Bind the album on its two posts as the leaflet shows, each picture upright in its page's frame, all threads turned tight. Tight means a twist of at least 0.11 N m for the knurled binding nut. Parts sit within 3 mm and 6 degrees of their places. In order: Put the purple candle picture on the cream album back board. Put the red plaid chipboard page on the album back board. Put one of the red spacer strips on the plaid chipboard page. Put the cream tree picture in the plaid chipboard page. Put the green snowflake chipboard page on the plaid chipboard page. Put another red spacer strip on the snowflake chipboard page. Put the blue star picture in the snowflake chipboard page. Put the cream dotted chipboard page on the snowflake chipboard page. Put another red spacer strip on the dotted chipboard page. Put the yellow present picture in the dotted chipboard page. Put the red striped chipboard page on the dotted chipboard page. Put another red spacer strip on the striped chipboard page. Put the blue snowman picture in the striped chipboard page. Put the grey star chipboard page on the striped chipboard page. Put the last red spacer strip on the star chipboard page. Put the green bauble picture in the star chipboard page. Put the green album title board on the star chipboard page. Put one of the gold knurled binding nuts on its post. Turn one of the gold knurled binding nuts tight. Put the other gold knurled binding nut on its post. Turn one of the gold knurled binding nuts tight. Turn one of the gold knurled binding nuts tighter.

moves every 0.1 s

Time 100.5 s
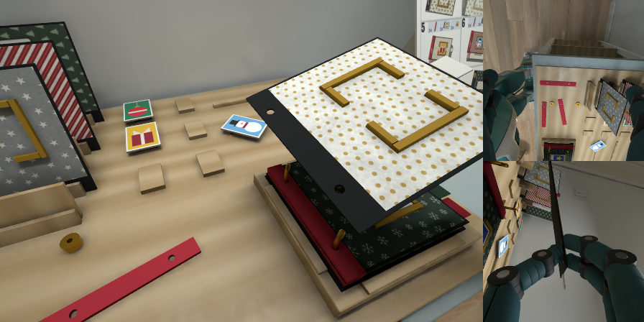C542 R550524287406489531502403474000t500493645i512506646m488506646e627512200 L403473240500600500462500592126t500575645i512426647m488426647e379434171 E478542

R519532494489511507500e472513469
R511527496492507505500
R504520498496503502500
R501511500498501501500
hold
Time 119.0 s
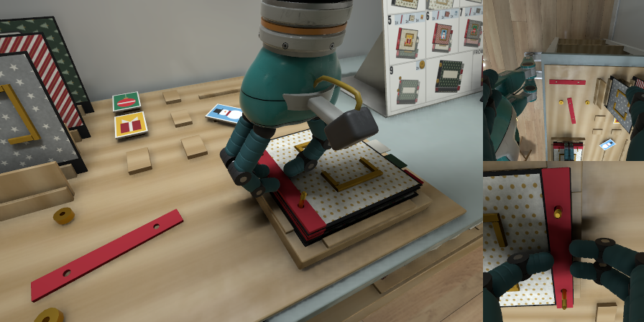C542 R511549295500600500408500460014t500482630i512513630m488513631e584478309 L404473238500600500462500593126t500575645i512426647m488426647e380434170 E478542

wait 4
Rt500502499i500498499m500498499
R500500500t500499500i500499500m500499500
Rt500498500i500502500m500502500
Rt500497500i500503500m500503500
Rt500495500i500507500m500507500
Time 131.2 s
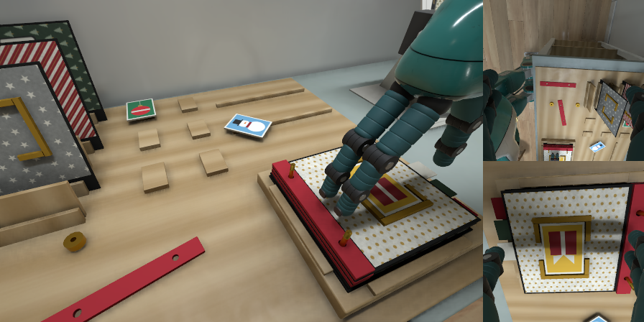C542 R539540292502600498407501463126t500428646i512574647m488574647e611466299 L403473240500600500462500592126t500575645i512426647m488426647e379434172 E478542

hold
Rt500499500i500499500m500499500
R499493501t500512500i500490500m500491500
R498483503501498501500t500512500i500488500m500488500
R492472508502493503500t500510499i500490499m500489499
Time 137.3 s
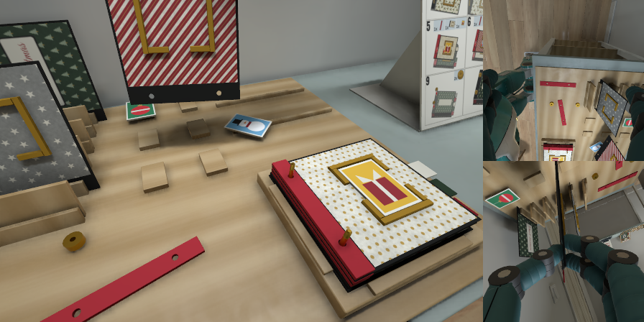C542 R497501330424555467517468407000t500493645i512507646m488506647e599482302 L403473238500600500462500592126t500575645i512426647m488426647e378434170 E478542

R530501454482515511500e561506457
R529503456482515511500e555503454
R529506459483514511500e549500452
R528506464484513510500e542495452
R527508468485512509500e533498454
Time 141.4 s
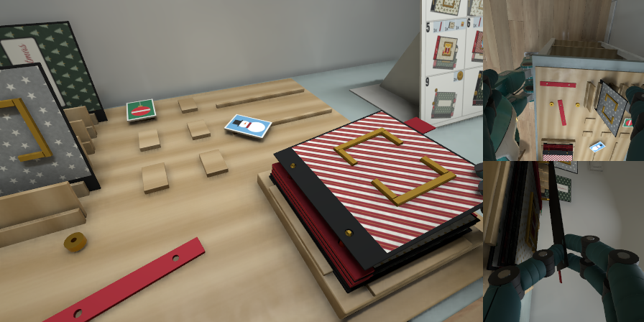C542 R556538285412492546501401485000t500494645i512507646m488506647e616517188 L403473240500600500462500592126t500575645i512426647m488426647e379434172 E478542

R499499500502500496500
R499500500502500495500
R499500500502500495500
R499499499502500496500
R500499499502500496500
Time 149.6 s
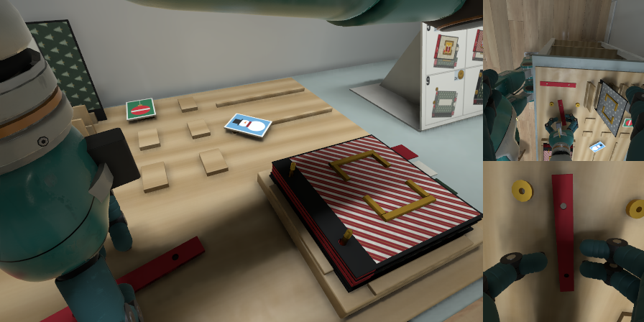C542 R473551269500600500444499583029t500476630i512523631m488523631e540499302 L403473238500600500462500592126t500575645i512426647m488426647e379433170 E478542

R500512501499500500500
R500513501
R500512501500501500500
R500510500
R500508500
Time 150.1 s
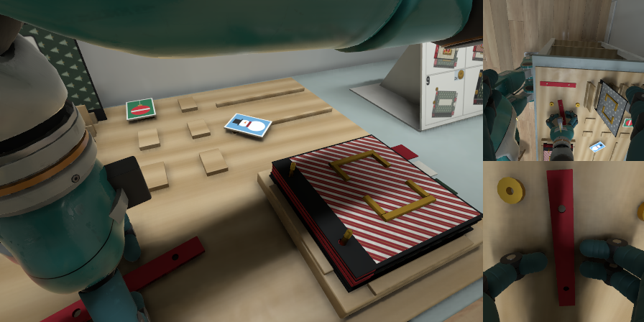C542 R473557270500600500445500583029t500476630i512523631m488523631e541502301 L403473238500600500462500592126t500575645i512426647m488426647e378433170 E478542

hold
hold
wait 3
Rt500504500i500496500m500496500
Ri500495500m500495500
Rt500504500i500495500m500495500
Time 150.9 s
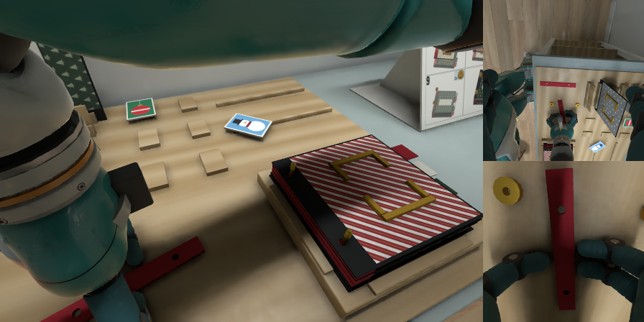C542 R473558270500600500445500583024t500479630i512520631m488520631e541503300 L403473238500600500462500592126t500575645i512426647m488426647e379433170 E478542

Rt500503500i500495500m500495500
Rt500503500i500495500m500495500
Rt500503500i500495500m500495500
Rt500503500i500495500m500495500
Rt500500499i500499499m500500499
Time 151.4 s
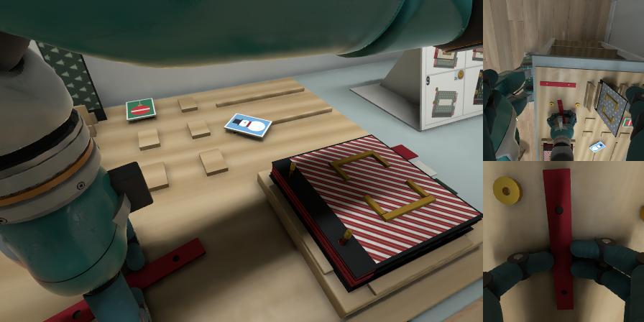C542 R473558270500600500445500583015t500482630i512514631m488514631e541503300 L403473238500600500462500592126t500575645i512426647m488426647e379433170 E478542

Rt500502497i500498498m500498498
hold
R500499500t500503499i500497499m500497500
R500493500500498500500t500504499
R501484500500495500500m500497499
R506478502500490500500t500505498
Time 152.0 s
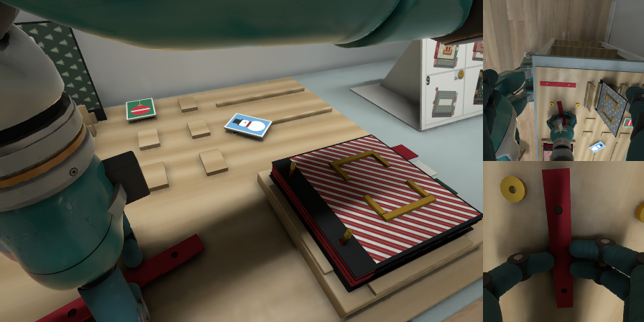C542 R473555270500600500442500581014t500482629i512514631m488513631e541501301 L403473238500600500462500592126t500575645i512426647m488426647e378433170 E478542

R512475503500485500500i500496498m500496498
R523476507500477500500
R534480510500469499500
R541483513500463499500
R545486514500460500500
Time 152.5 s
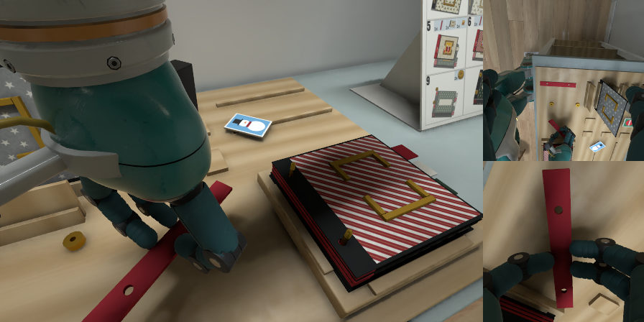C542 R487543274500600500411500545014t500483630i512513631m488513631e554491308 L403473238500600500462500592126t500575645i512426647m488426647e379433170 E478542

R546488514500459500500
R545490513500459499500
R541493512500463499500
R535497510500468499500
R525502507500476499500
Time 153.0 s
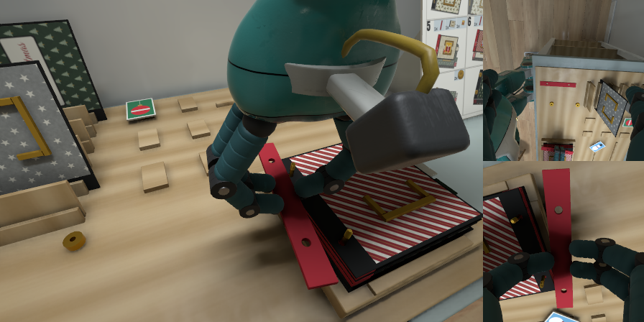C542 R510538281500600500403500476014t500483629i512513631m488513631e579480310 L403473238500600500462500592126t500575645i512426647m488426647e378433170 E478542

R515505505500484499500
R506504502499492500500
hold
hold
hold
R501500501
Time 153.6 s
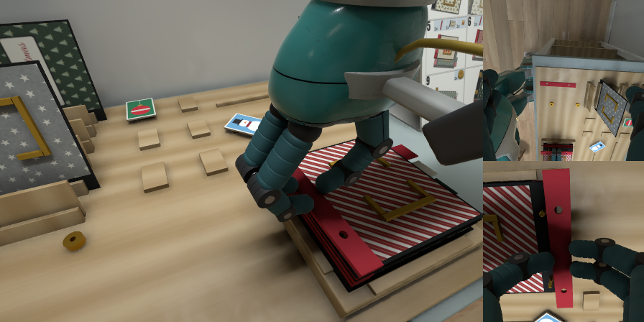C542 R514540282500600499408500462013t500483629i512513630m488513631e584479309 L403473238500600500462500592126t500575645i512426647m488426647e379433170 E478542

R503500503501500500500
R504500504
R505501504501500500500
R504501504501501501500
R504500503
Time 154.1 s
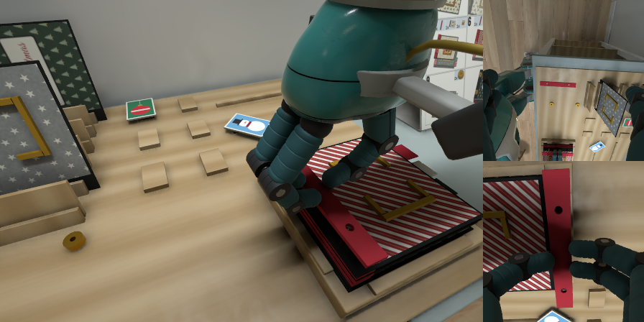C542 R516540284499600501407499462013t500483629i512513630m488513631e587478308 L403473238500600500462500592126t500575645i512426647m488426647e379433170 E478542

R504500504501500500500
R503502503501500500500
R502505501
R501506500
R500506500
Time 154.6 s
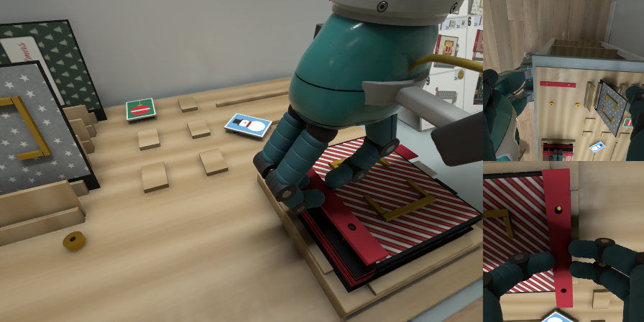C542 R517542285499600502407500462013t500483629i512513630m488513631e589479307 L403473238500600500462500592126t500575645i512426647m488426647e378433170 E478542

R500506500
R500506500
R500505500
R500505500
R500506500
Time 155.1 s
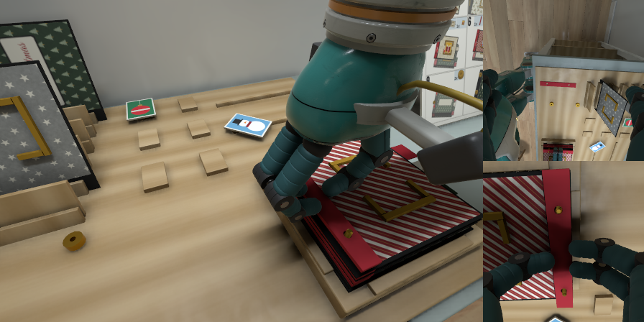C542 R517545285499600502407500462013t500483629i512513630m488513631e589480307 L403473238500600500462500592126t500575645i512426647m488426647e379433170 E478542

R500506500
R500505500
R500505500i500497499m500496497
hold
R500500500
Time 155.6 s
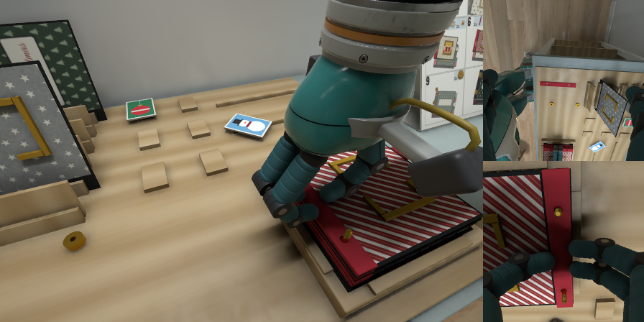C542 R517547285499600502407500462013t500483629i512513630m488513630e589482307 L403473238500600500462500592126t500575645i512426647m488426647e379433170 E478542

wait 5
Rt500503499i500498500m500496498
Rt500501500i500499500m500498499
R500500500t500499500i500501500m500501500
Rt500498500i500502500m500502500
Rt500497500i500504500m500504500
Rt500493500i500508500m500508500
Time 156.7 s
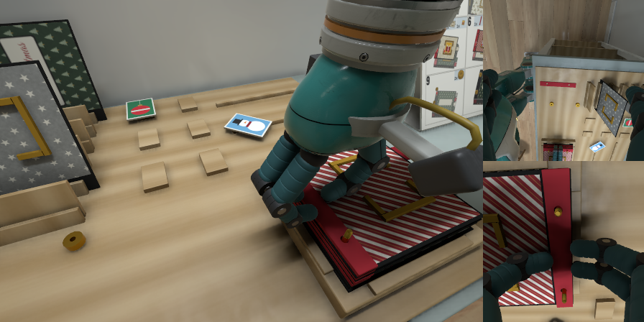C542 R517547285499600502407500462017t500481630i512515631m488515631e589482307 L403473238500600500462500592126t500575645i512426647m488426647e379433170 E478542

Rt500486501i500516500m500516500
Rt500486502i500517502m500517502
Ri500512502
Rm500506502
Rt500497501
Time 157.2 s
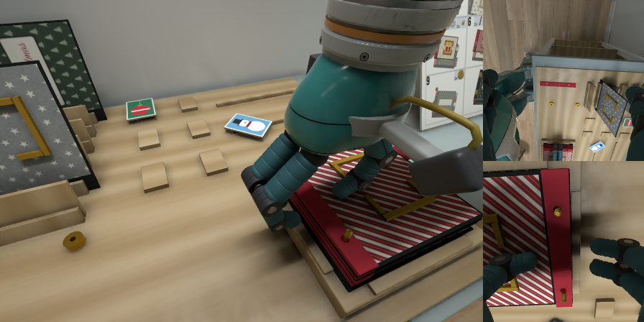C542 R517547285499600502407500462050t500466631i512533633m488533633e589482307 L403473238500600500462500592126t500575645i512426647m488426647e379433170 E478542

R500500500
R500499500
R500492501500498500500t500499501
R499484503500496500500
R496481513500492500500t500501500
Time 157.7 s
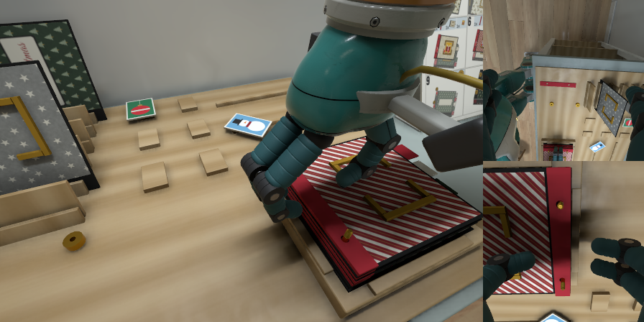C542 R517542286499600502409500458052t500464632i512533633m488534633e589479307 L403473238500600500462500592126t500575645i512426647m488426647e378433170 E478542

R492484527500487500500
R488492539499482500500
R486500547499480499500
R485504550500480499500
R485506550501480500500
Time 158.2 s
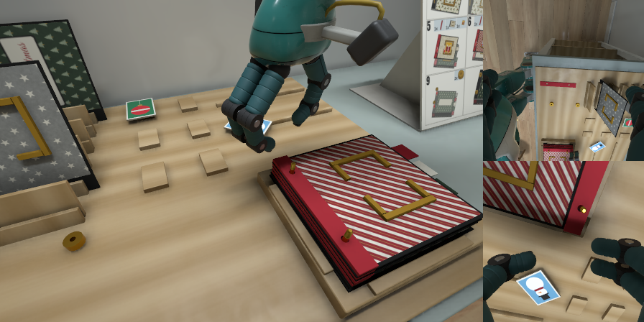C543 R510540310499600500428500430051t500465632i512533633m488534633e585474309 L403473238500600500462500592126t500575645i512426647m488426647e378433170 E478542

R486507549501480500500
R486508549500480499500
R487511545500481499500
R488513538501483500500
R492514527501487500500
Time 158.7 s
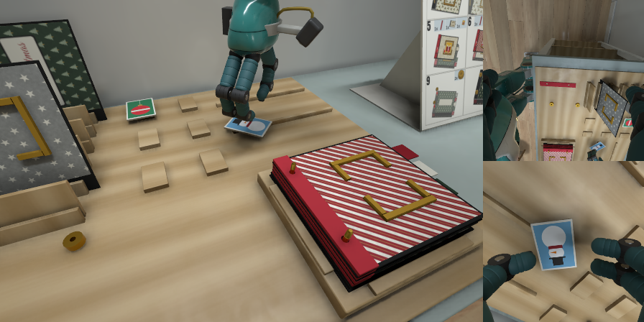C543 R502546333500600499456499410051t500465632i512533633m488534633e574477311 L403473238500600500462500592126t500575645i512426647m488426647e379433170 E478542

R496514516501492500500
R498510507501496500500
hold
hold
hold
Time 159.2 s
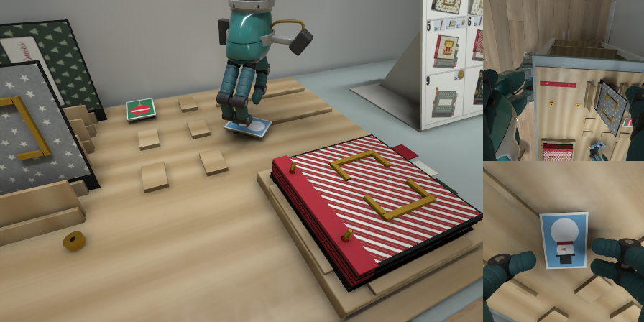C542 R502549336500600500461500408051t500465632i512533633m488534633e571479312 L403473238500600500462500592126t500575645i512426647m488426647e379433170 E478542

R501507499
R501513498499500500500
R500513498
R500510500
R500508500
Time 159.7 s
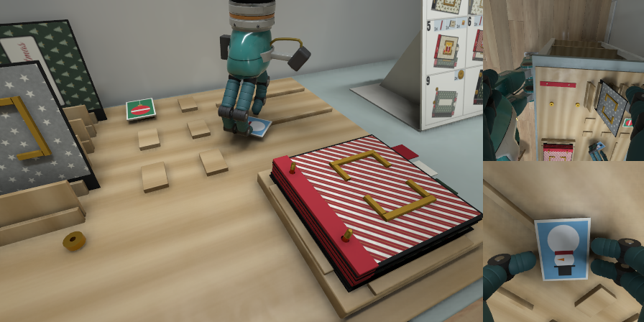C542 R502554335500600499461499408051t500465632i512533633m488534633e571481311 L403473238500600500462500592126t500575645i512426647m488426647e379433170 E478542

R500507499
hold
R500501500
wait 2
Rt500505498i500495498m500495498
hold
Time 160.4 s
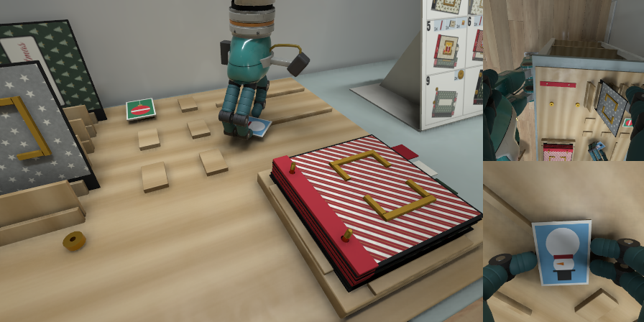C542 R502556335500600499461499408047t500468631i512531632m488531632e571482311 L403473238500600500462500592126t500575645i512426647m488426647e379433170 E478542

Rt500504498m500496498
Rt500498500i500501499m500501499
Rt500500499i500500499m500500499
Rt500503498i500497499m500497499
R500496500500501500500t500504498i500497499m500497499
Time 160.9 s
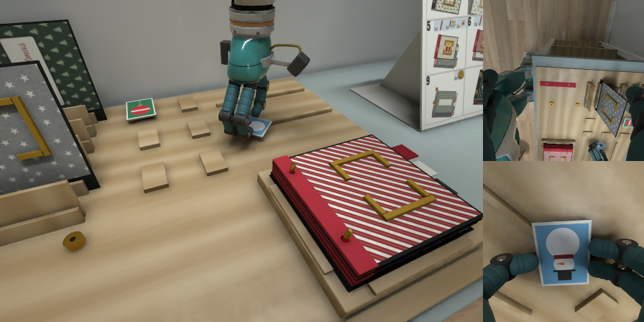C542 R502556335500600499460499408045t500468630i512530631m488530631e571482311 L403473238500600500462500592126t500575645i512426647m488426647e379433170 E478542

R500488500500502500500t500505499i500495499m500496499
R502480498500503500500
R505476494500505500500e510484502
R511476487500509500500
R519479477500513500500i500496499
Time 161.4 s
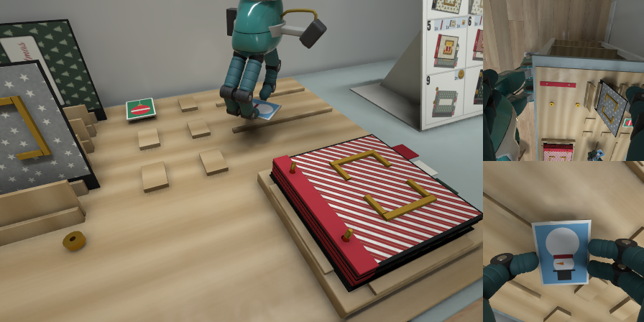C542 R505544331500600500450500413045t500468630i512530631m488530631e575476311 L403473238500600500462500592126t500575645i512426647m488426647e379433170 E478542

R526484469499515500500
R530489464499517500500
R531491462500518500500
R531492462500518500500
R531493461499518500500
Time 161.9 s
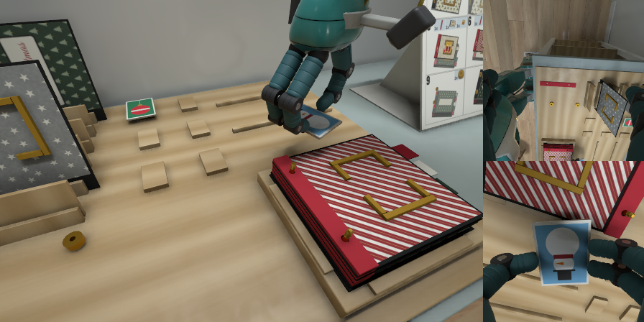C542 R522538311499600500425500434045t500468630i512530631m488530631e595471306 L403473238500600500462500592126t500575645i512426647m488426647e378433170 E478542

R531495461499519500500
R530498464499518500500
R527500468499516500500e524490485
R520504475499513499500e517493489
R513508484499509499500
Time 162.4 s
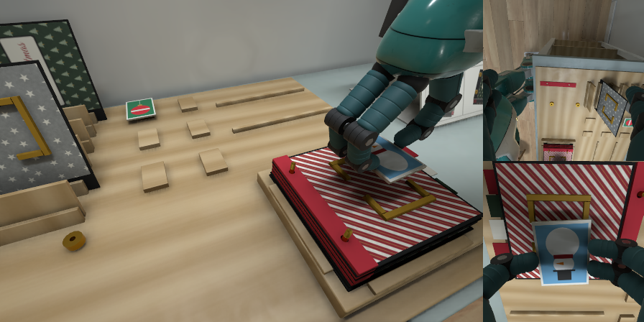C542 R536539295500600500409500458045t500468630i512530631m488530631e609467299 L403473238500600500462500592126t500575645i512426647m488426647e378433170 E478542

R507508492499505500500
hold
hold
hold
hold
R501505499500501499500
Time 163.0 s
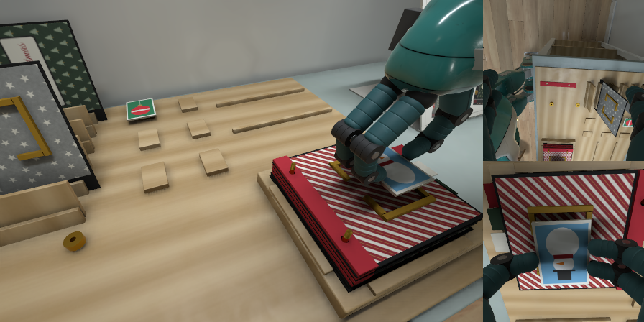C542 R537540293500600499408499461045t500468630i512530631m488530631e611468297 L403473238500600500462500592126t500575645i512426647m488426647e379433170 E478542

R501510499
R501511499500501500500
R501510500500501500500
R501508500
R500506500
